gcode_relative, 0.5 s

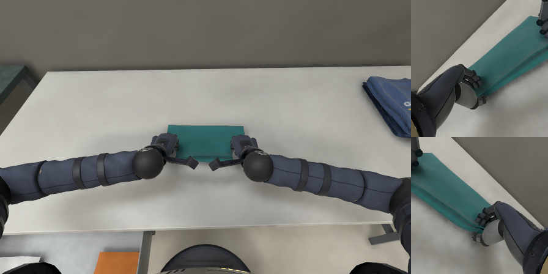R 471 -105 819, 16 0 -99, 98 6 16, 25, tips 15 26 124, 21 66 126, 4 67 125, -13 68 121, -27 72 110. L 472 111 826, 15 -1 -99, -99 8 -15, 26, tips 15 -26 124, 21 -67 125, 4 -66 125, -12 -69 121, -28 -69 109. Base. Head 0 54. Camera 123 0 1409, 59 0 -81, 0 -100 0

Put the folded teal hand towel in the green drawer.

T1 G91 G1 X7.3 Y0.0 Z-0.8 A0.0 B0.0 C0.0 S0.0
T1 M100 (thumb) 0.4 6.2 0.2
T1 M100 (index) 0.2 -9.1 -0.6
T1 M100 (middle) 0.1 -7.7 0.1
T1 M100 (ring) 0.1 -7.8 0.3
T1 M100 (little) -0.2 -8.5 0.0
T2 G91 G1 X7.8 Y0.4 Z-1.6 A0.0 B0.0 C0.0 S9.8
T2 M100 (thumb) 0.2 -6.1 0.1
T2 M100 (index) 0.0 7.8 0.1
T2 M100 (middle) 0.0 7.9 0.1
T2 M100 (ring) 0.0 6.3 0.0
T2 M100 (little) -0.2 8.0 0.0
